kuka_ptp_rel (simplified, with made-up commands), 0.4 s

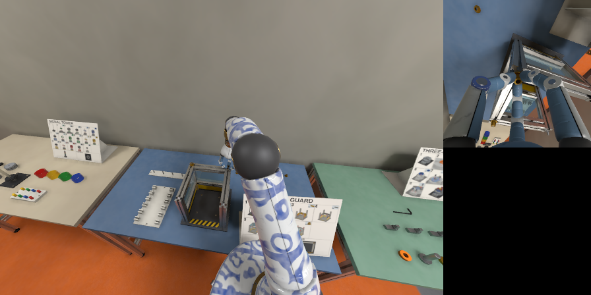R joints -40 36 -26 87 21 63 -164, 527 211 264, -3 5 -100, -99 13 4, 8, tips 0 -11 146, 12 7 146, -10 6 146. Torso joints 583. Base. Camera 22 164 853, 73 12 -67, 16 -99 0

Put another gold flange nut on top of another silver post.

PTP_REL {A1 0.27, A2 2.19, A3 0.10, A4 -2.64, A5 -0.60, A6 2.70, A7 0.90}
GRIP(0.0)
